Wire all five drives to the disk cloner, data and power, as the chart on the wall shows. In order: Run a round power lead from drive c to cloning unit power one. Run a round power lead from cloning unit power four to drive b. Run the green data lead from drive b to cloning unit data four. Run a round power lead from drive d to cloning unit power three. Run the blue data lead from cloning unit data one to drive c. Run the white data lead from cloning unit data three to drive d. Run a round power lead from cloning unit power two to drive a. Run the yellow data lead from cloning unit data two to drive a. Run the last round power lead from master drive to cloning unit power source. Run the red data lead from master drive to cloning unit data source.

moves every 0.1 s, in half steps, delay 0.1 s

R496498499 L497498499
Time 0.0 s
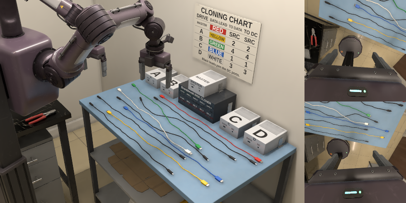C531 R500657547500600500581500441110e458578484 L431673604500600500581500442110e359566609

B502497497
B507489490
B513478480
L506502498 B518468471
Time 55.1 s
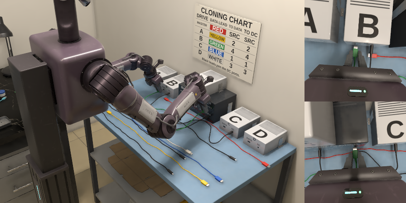C531 R562730611533591526561500420015e505687517 L507741682534591526561500420015e413691624

R513498508 L512498509
R517498511 L514498510
R520498514 L519498512
R520498514 L520498514
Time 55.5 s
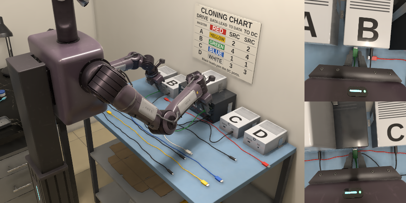C531 R563730612533591525561500421015e507685520 L509741683533591525560500420015e416689625

R515498512 L517498513
hold
hold
R506498504 L505498502
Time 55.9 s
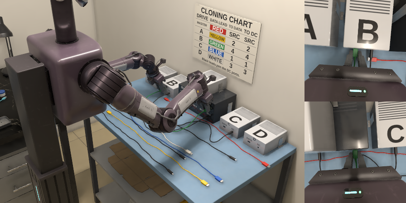C531 R564730612532591524561500421015e508683522 L509741684532591525560501420015e418687626

R497498499503500497510 L497498497501498497510
R497498497 L497498497501500497500
L497498497
hold
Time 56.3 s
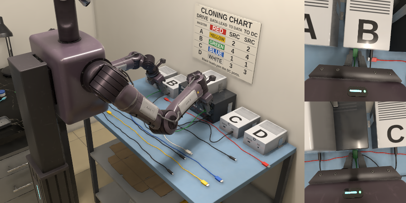C531 R564730612533591525561500421023e507685520 L509741684533591525560500420015e416688625

hold
hold
R496496495 L496494495
R495486493500502500500 L495484493
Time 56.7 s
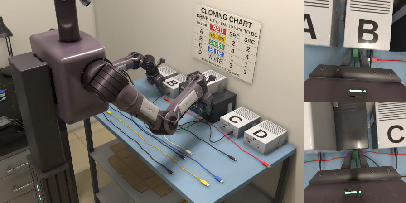C531 R564730612533591526561500421025e507685520 L509741684534591525560500420025e416689625

R493474487 L491474493500498500500
R493464473500510500500 L483462487500490500500
R497460455500520500500 L472454480500482500500
R503466431500534500500 L462454475500470500500
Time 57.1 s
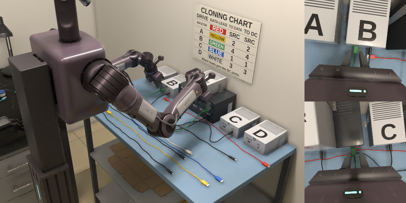C531 R563724608535591523556500417025e505687519 L506735682532591527564500423025e414690623

R511476411500546500500 L453464474500458500500
R521488397502556499500 L450476473501448497500
R527498391502562499497 L448486474504442494497
R530508392503562497500 L449496476505440490500
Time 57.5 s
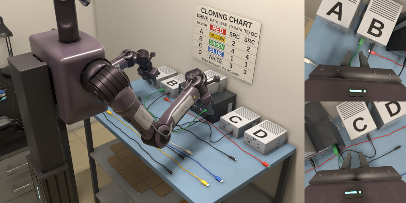C531 R566720589541590510523501403025e500693512 L496728677523590537586499449025e409696616

R530512394506562494500 L450504477506440487500
R532522398508562493500 L450514479504440488500
R536532403509562495500 L451524481502442489500
R538540404508562497500 L457526486499448492500
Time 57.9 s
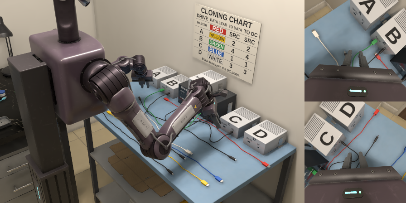C531 R573724566546589494476506403022e500695498 L485730672511587548599492493022e396697617

R539542406508560497500 L464524489498456494500
R536538415504554501500 L475518490497468497500
R530532428501546504500 L483510493497480499500
R520520448501532504500 L492504496
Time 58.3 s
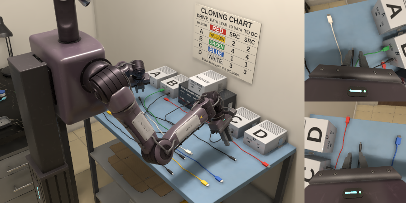C531 R581733547540589479437510423022e501695489 L479735670500588548597488522022e392696619

R510512469501520502500
R503506484 L497498499500500500500
hold
hold
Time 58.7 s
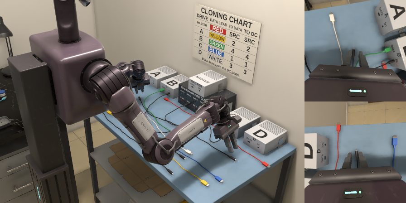C531 R584736541535590475427509432022e502694489 L478736670499588548596488524022e392696618

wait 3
L498500501
hold
hold
L498498501
hold
L497500499
R498508501499502503500 L497510499497500503500
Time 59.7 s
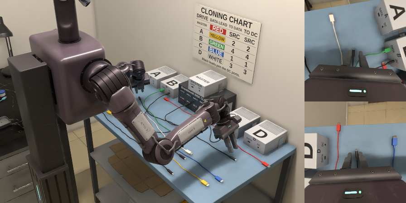C531 R584736541536590475428509432022e502694489 L478736670499588548596488524022e392696618

R498522501496500506500 L497522499494498508500
R498534501494500506500 L500532500491498512500
R500538500494500506500 L499540498491500512500
R498532501494500506500 L497532499493500509500
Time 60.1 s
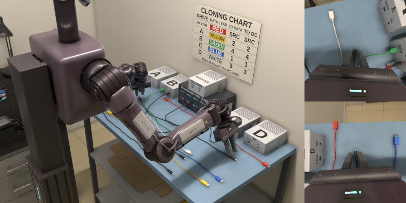C531 R584742541532590471427504432022e503694491 L478742670493590544597496526022e395697618

R497522499498500505500 L497522499494500506500
R497514499499500503500 L497514499
R497510497 L497510499
hold
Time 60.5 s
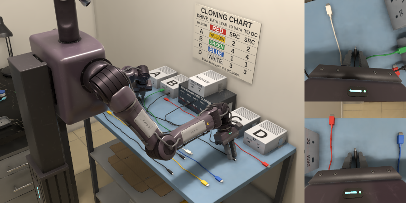C531 R584747541529591469427500432022e504693493 L478747670489591541597500526022e399697617

hold
R500498500500500500478 L498498501500500500478
hold
hold
